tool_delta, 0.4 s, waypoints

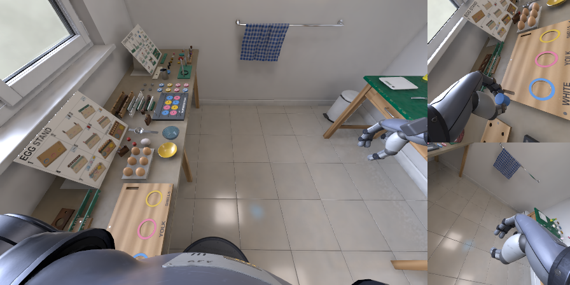R 436 361 251, 0 100 0, 16 0 99, 29, tips 15 25 124, 23 69 125, 6 69 125, -10 40 66, -22 39 59. L -338 607 -88, 0 100 0, 70 0 -71, 19, tips 14 -29 124, 23 -63 125, 6 -63 125, -10 -43 56, -22 -42 51. Base. Head 9 53. Camera 1523, 0 79 61, 100 0 0

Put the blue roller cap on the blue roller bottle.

R500500500500500500499t500500500i500500500m500500500r500500500l500500500 L465595500500500500485t503479494i498515495m500507498r500500500l500500500 B500500500
